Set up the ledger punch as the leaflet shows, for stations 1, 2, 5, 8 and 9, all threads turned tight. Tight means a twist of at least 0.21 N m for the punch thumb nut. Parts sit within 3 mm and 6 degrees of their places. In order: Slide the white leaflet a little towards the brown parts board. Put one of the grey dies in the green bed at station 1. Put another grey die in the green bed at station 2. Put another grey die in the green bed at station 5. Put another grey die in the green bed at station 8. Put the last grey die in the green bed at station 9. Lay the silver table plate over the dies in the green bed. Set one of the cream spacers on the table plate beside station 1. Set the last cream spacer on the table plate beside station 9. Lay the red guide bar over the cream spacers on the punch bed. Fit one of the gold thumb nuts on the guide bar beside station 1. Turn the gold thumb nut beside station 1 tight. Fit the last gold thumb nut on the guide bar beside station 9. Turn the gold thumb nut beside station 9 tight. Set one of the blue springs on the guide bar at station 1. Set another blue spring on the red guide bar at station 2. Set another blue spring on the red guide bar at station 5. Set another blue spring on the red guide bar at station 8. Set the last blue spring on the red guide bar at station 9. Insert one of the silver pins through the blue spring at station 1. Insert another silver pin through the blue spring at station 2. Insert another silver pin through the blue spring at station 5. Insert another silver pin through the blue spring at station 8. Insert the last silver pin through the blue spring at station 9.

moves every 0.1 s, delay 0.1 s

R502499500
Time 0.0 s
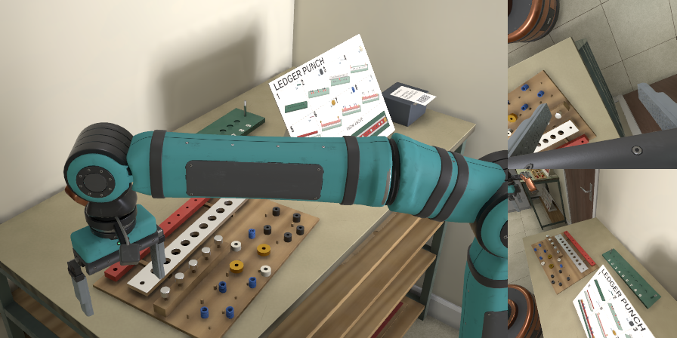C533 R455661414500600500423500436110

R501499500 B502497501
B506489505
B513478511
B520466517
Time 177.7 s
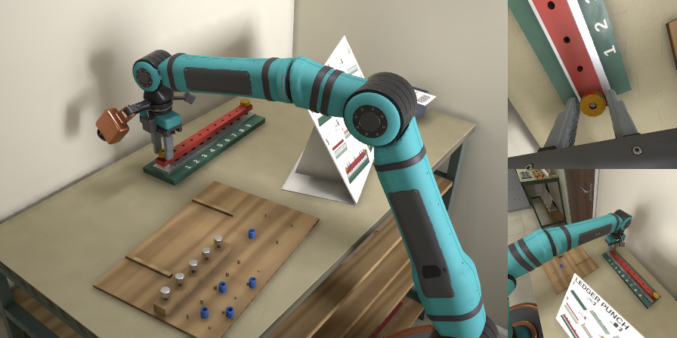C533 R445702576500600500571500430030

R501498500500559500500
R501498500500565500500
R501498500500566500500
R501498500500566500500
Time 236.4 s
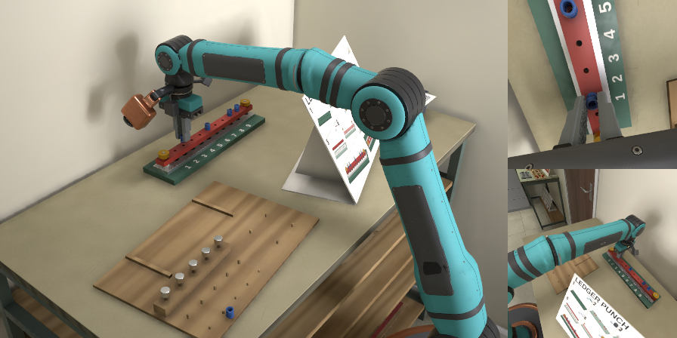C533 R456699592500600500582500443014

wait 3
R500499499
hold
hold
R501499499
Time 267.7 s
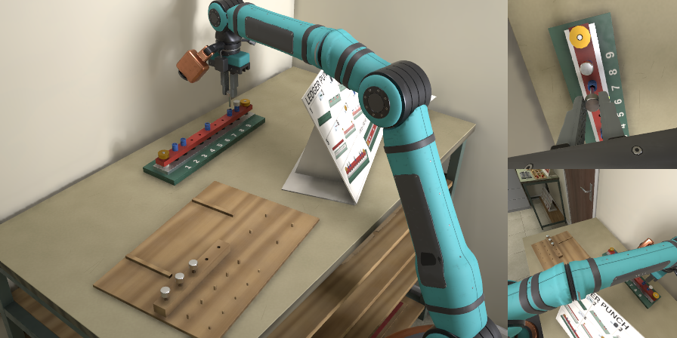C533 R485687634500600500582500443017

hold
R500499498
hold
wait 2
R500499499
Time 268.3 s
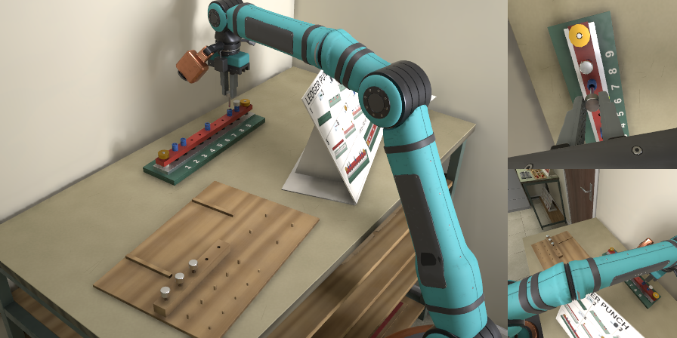C533 R485687634500600500582500443017

R500502499
R500504499
R500506499
R500505499
R500505499
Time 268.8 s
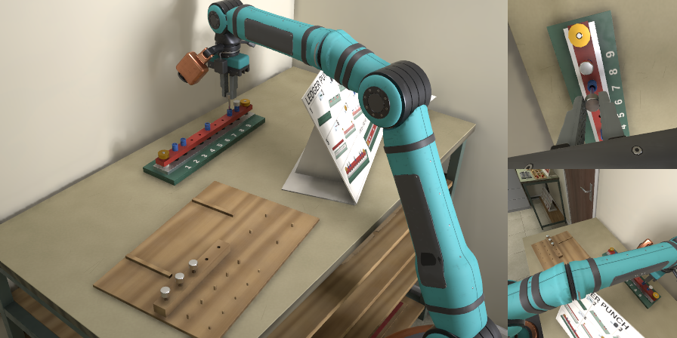C533 R485689634500600500582500443017

R500505499
R501505499
R501505499
R501505499
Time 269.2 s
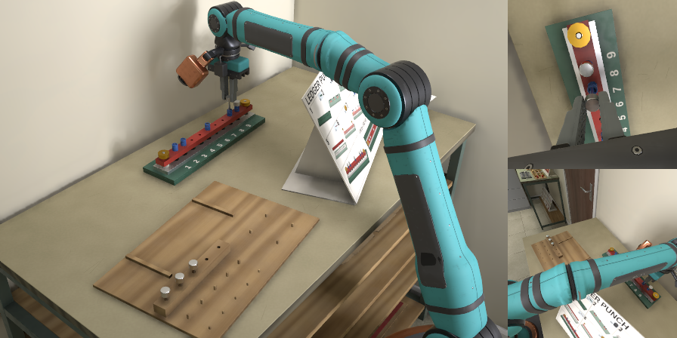C533 R485691634500600500582500443017

R501505499
R500505499
R500505499
R500505499
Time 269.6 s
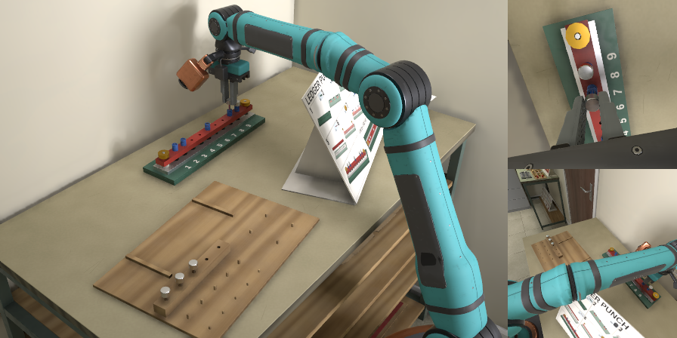C533 R485693634500600500582500443017

R501506499
R501506499
R501506498
R500505498
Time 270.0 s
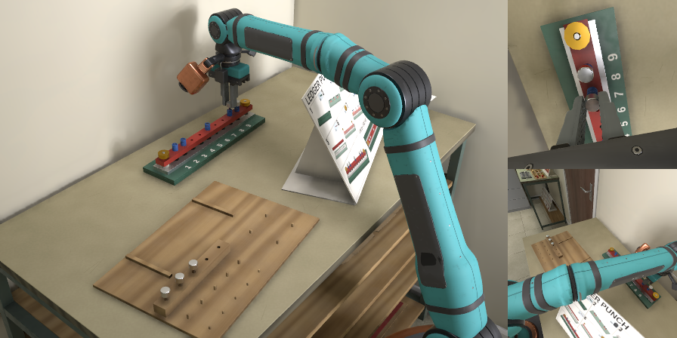C533 R485696634500600500582500443017

R500504499
R500503499
hold
hold
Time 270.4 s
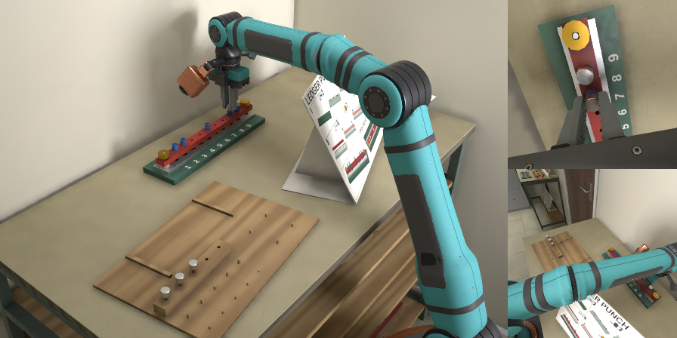C533 R485698634500600500582500443017

hold
R500500499500500500515
hold
hold
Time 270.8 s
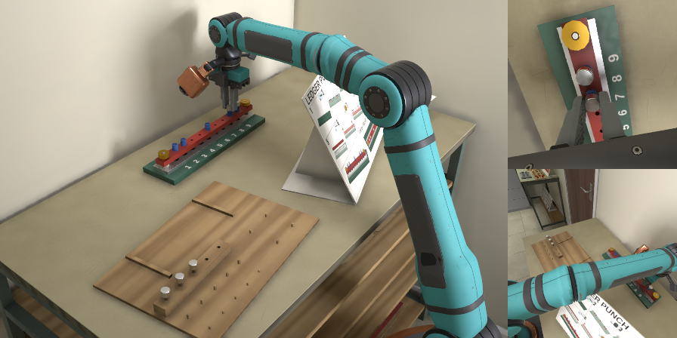C533 R485698634500600500582500443029

hold
R501493499
R501483499
R500472491
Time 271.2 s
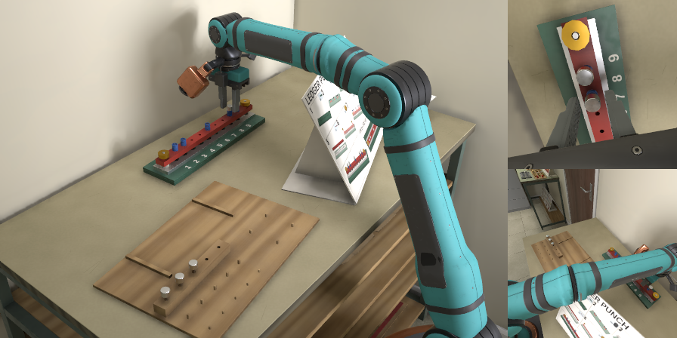C533 R485698634500600500582500443032

R499464477
R497464457
R495468439
R494476426
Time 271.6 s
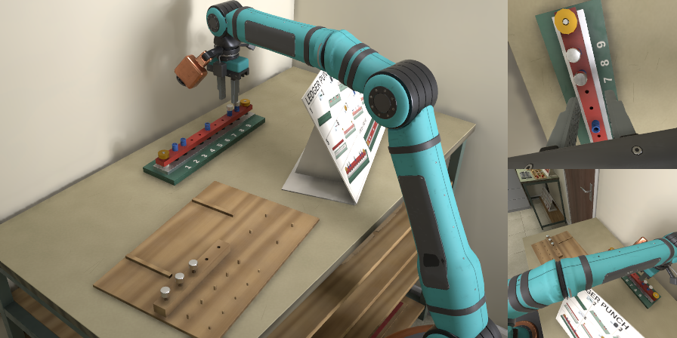C533 R484687625500600500582500443032

R493483420
R493488418
R493491417
R494493417
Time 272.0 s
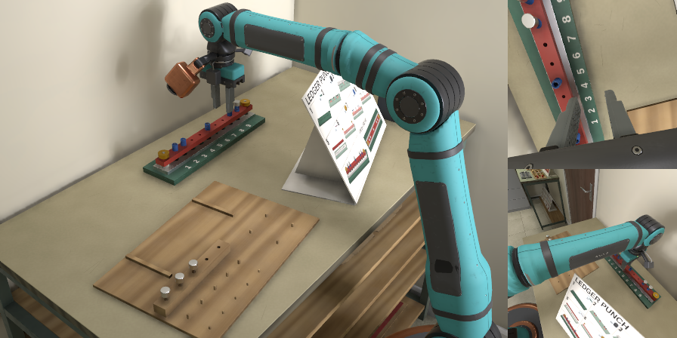C533 R482681598500600500582500443032

R494495417
R494497417
R494499417
R494500417
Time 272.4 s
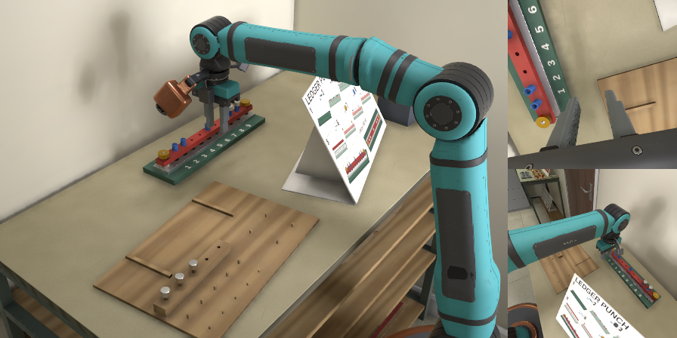C533 R480680569500600500582500443032

R494501418
R494503418
R494504418
R494506417
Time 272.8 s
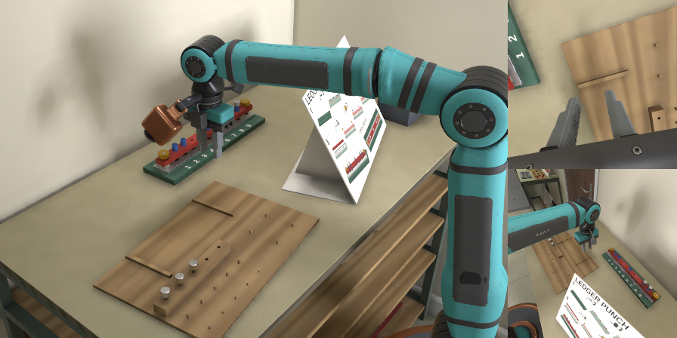C533 R478681541500600501582500443032

R494507418
R494510418
R494511419
R494515419
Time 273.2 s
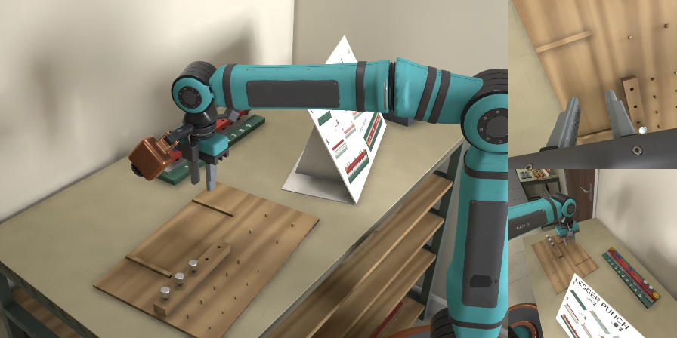C533 R475684513500600501582500443032

R494518421
R495522428
R495524439
R497525455
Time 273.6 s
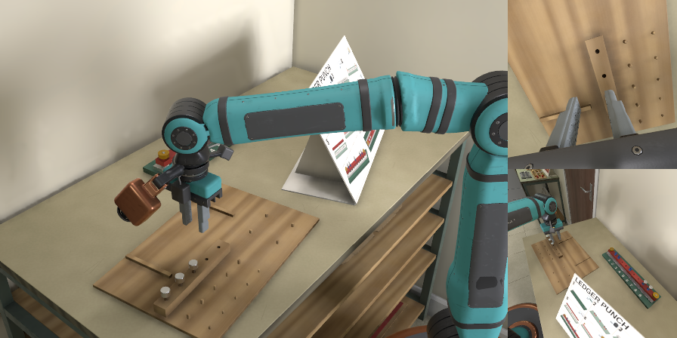C533 R473691486501600501582500443032

R498522472
R500517486
hold
hold
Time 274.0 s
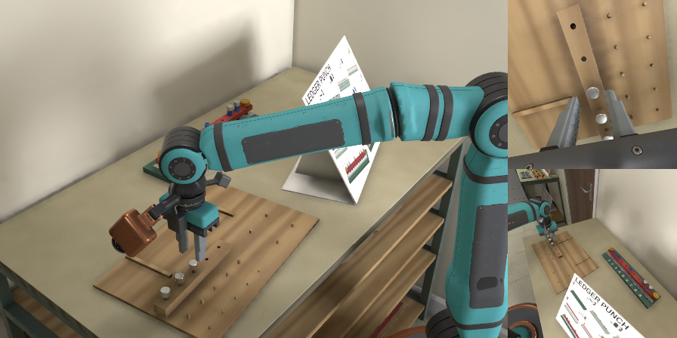C533 R472698477500600500582500443032

hold
R501499500
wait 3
R502499501
R502499502
hold
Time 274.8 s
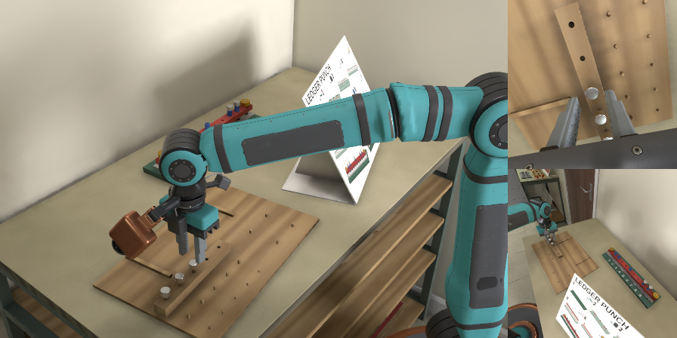C533 R472699476500600500582500443032

hold
hold
R501505499
R501512499
R501516499
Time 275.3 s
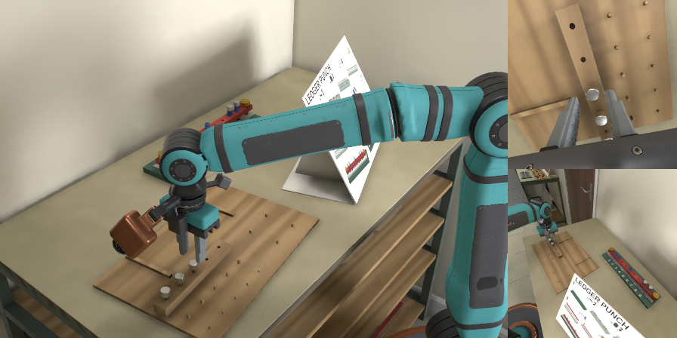C533 R473699477500600500582500443032

R501514500
R502509500
R502506501
R502503500
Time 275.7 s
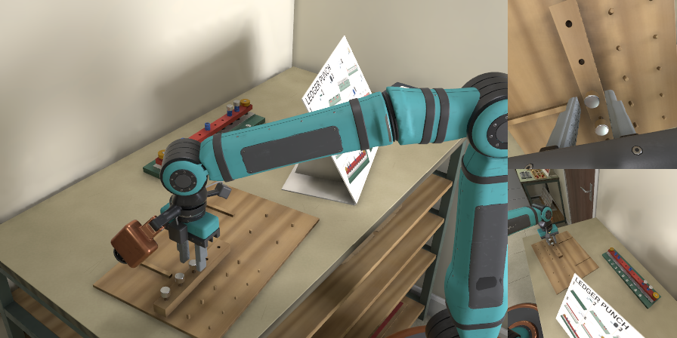C533 R473704477500600500582500443032

R501501500500500501468
R501500500
hold
hold
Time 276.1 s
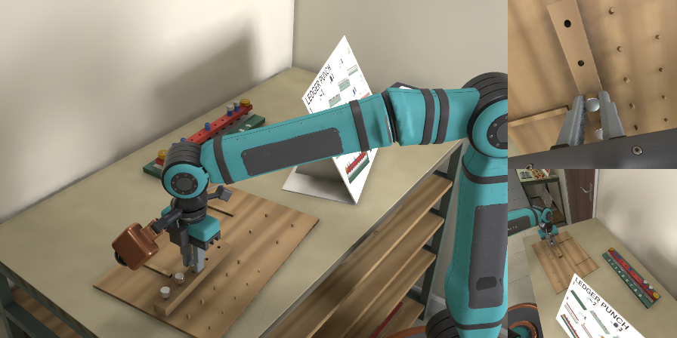C533 R473706477500600500582500443018

R501498500
R501493500
R501487500
R501478500
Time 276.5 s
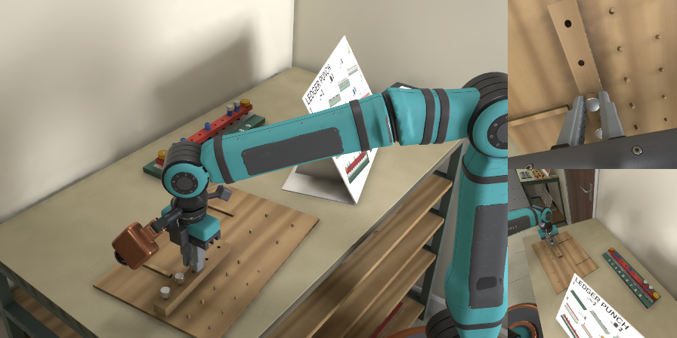C533 R473705477500600500582500443017

R502473502
R501465514
R501459529
R500459548
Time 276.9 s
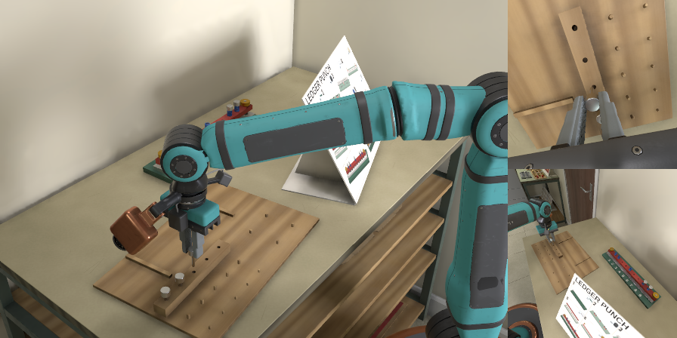C533 R473696479499600500582500443017

R501464562
R501471572
R501477576
R500481578
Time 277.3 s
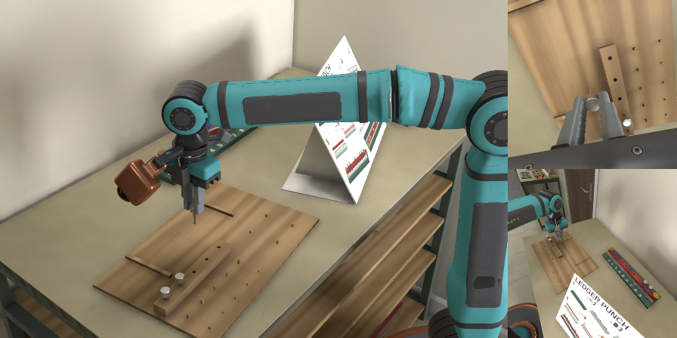C533 R472684500499600499582500443017

R500484578
R500486579
R501488579
R501490579
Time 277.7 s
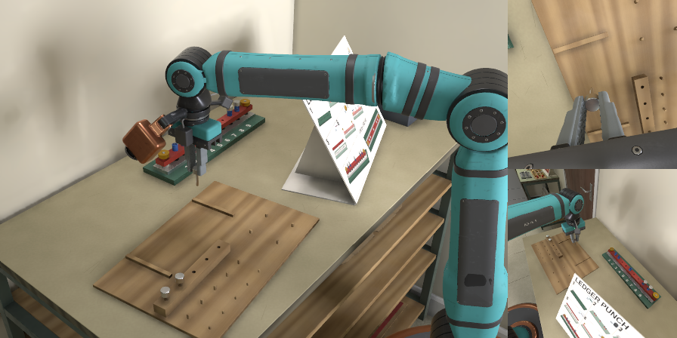C533 R472678526499600499582500443017

R500492580
R500494580
R500496580
R500498580
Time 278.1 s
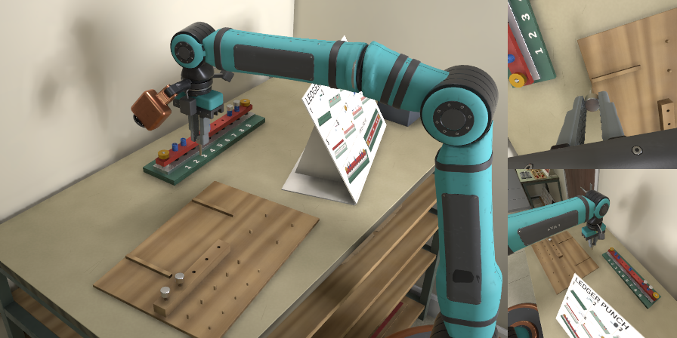C533 R471676554499600499582500443017

R500499580
R500502580
R500505579
R500509578
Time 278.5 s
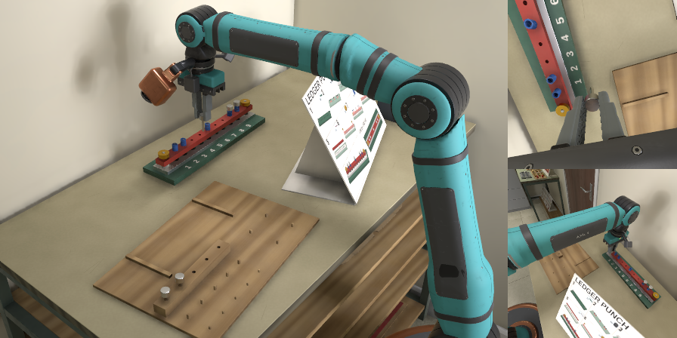C533 R471676581499600499582500443017

R500513575
R500518565
R500522552
R500522532
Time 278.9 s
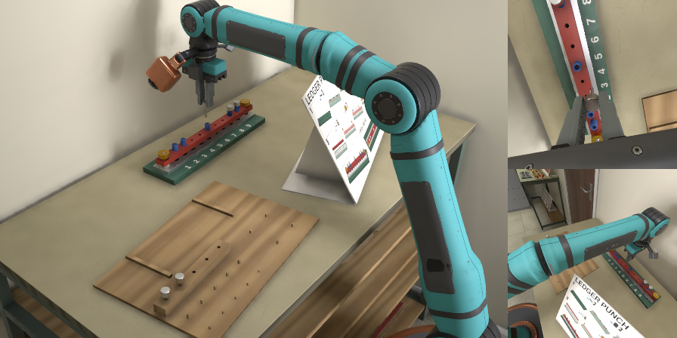C533 R471681606499600499582500443017

R500519518
R501511506501500500500
hold
hold
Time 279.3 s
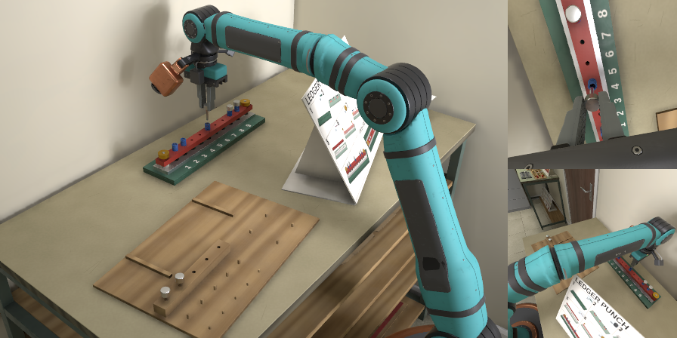C533 R471687613500600500582500443017

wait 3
R500499499
R499499498
hold
R500499499
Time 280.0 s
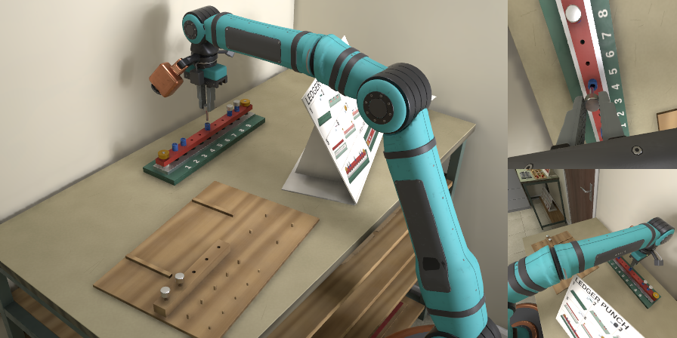C533 R470687613500600500582500443017

hold
hold
R501500499
R501502498
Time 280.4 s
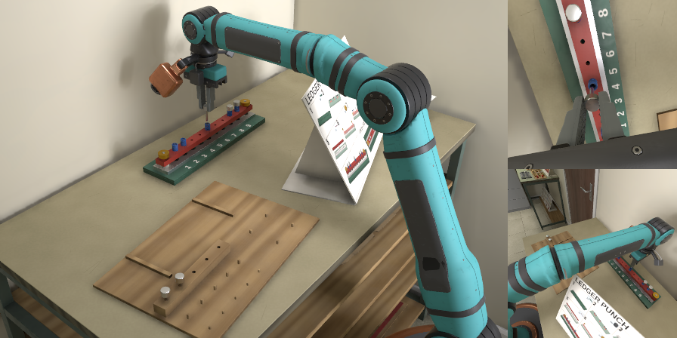C533 R470687613500600500582500443017

R501504498
R501505498
R501505499
R501505499
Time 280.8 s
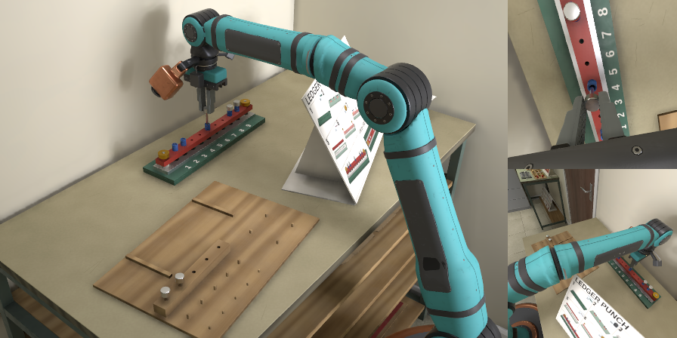C533 R470689612500600500582500443017

R500505500
R500505500
R500506500
R501506499
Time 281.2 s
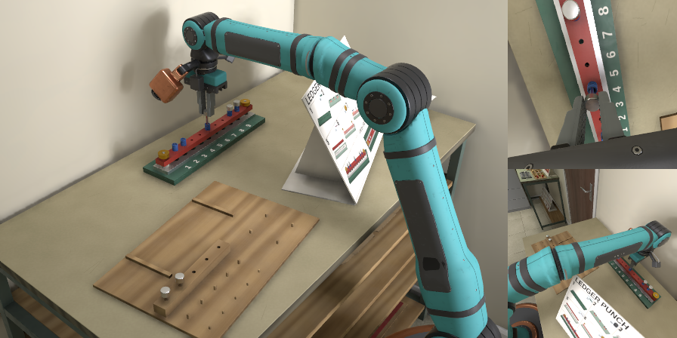C533 R470691613500600500582500443017

R501506499
R501505499
R501505499
R501505499
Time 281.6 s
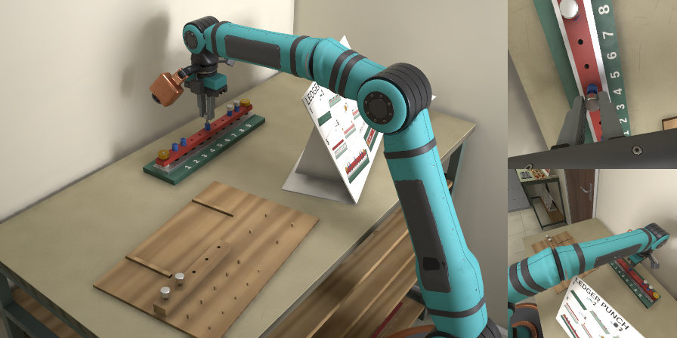C533 R470694612500600500582500443017

R501505499
R500505499
R500505500
R500506500
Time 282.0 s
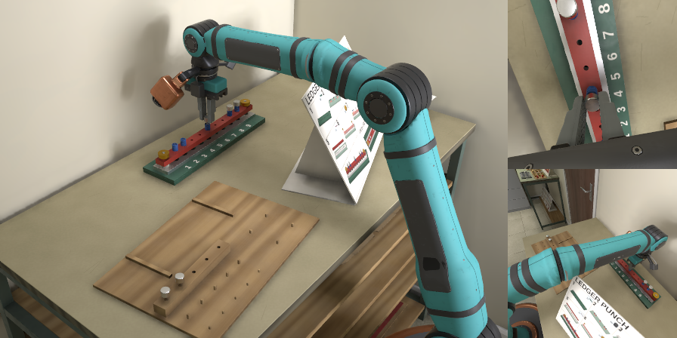C533 R470696612500600500582500443017

R501505500
R501504499
hold
hold
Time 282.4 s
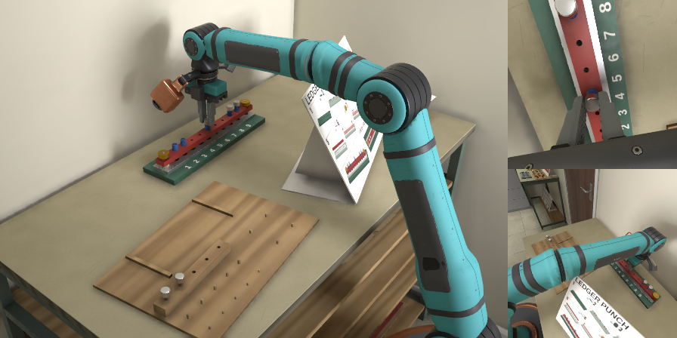C533 R470698613500600500582500443017

hold
R500499499500500500515
hold
hold
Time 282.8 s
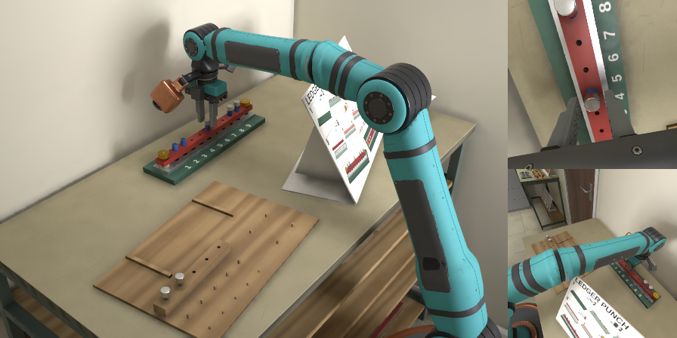C533 R470698612500600500582500443032

hold
R501497500
R501489500
R501479497
R500468484
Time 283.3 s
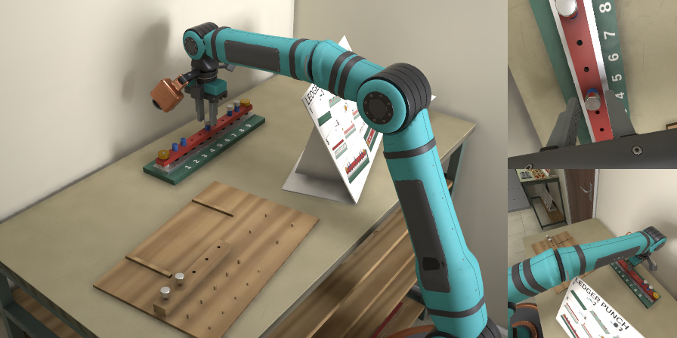C533 R470697613500600500582500443032

R500462468
R499464446
R499470430
R498480420
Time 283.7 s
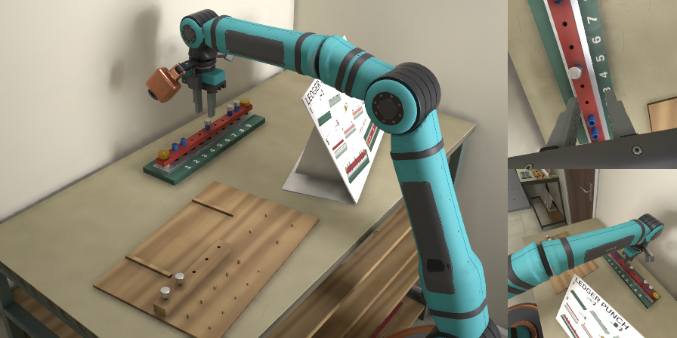C533 R470685601500600500582500443032

R498486417
R498491417
R498493416
R499495416
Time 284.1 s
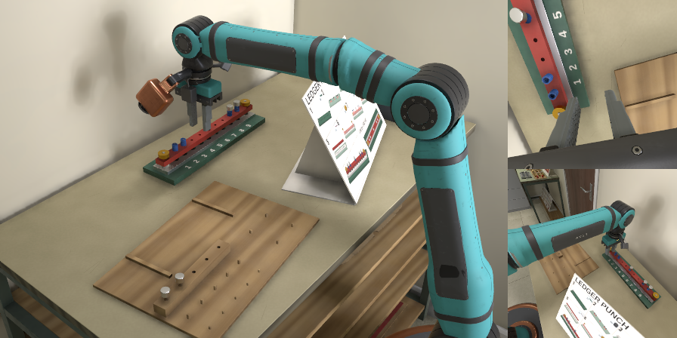C533 R469681573500600501582500443032

R499497415
R499499416
R498501416
R498503416
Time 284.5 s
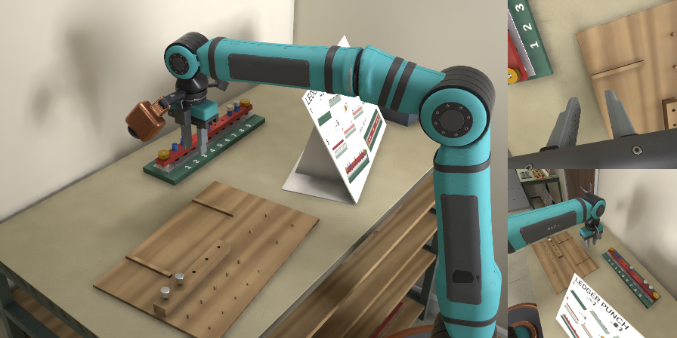C533 R469680543500600501582500443032

R498505416
R499506416
R498508417
R499511417
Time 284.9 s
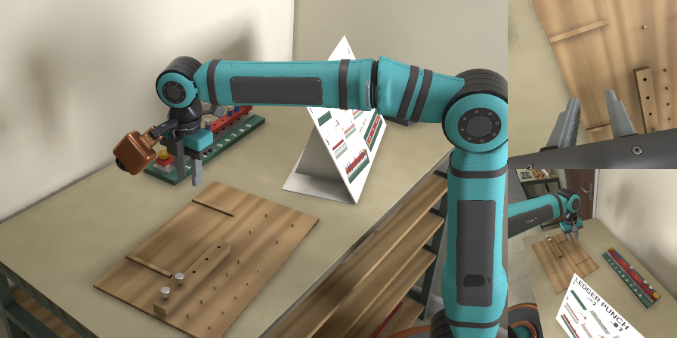C533 R468682515500600501582500443032

R498513417
R498517418
R498520422
R499525432
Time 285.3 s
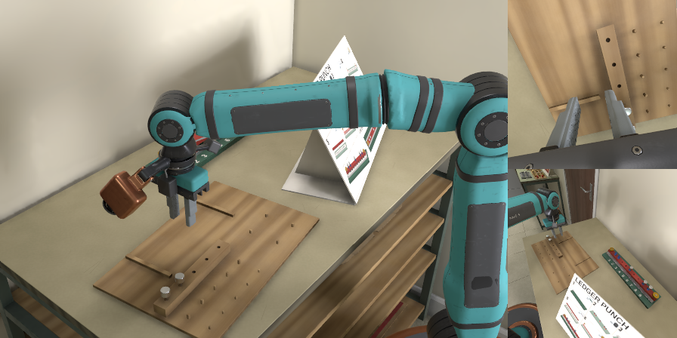C533 R467687486500600501582501443032

R500527445
R500526463
R500521479
R500513491
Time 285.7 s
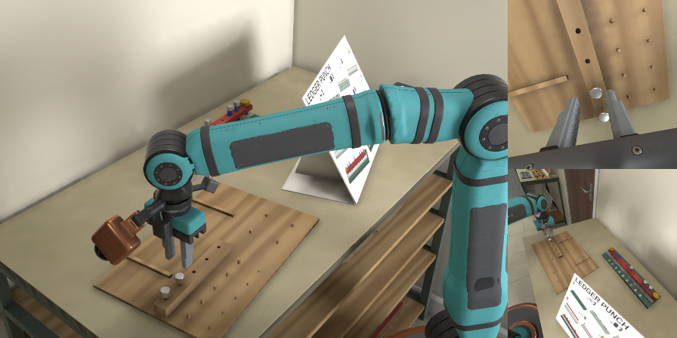C533 R467696468500600501582500443032

R501506497
hold
hold
hold
hold
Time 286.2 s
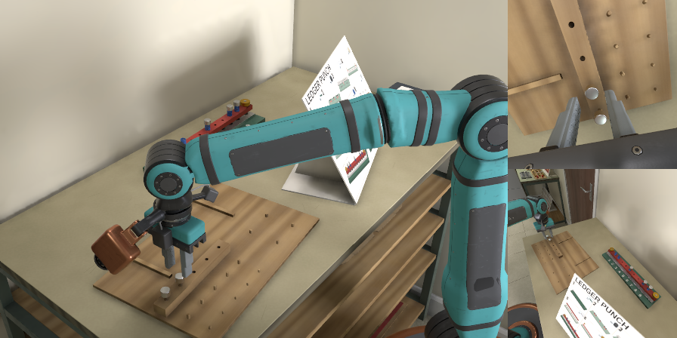C533 R467699467500600500582500443032

hold
R502498501
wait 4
R501506500
R501512501
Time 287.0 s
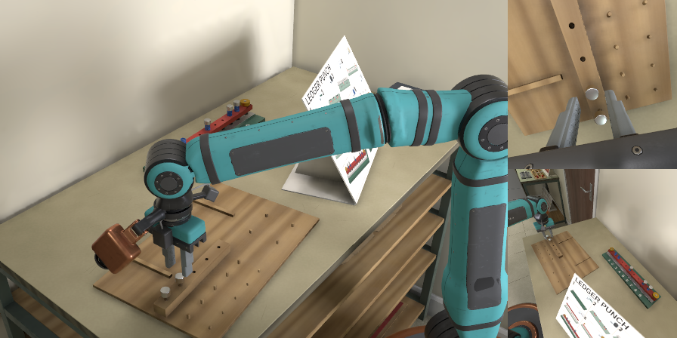C533 R467699467500600500582500443032

R501516501
R501514501
R502510500
R501506500
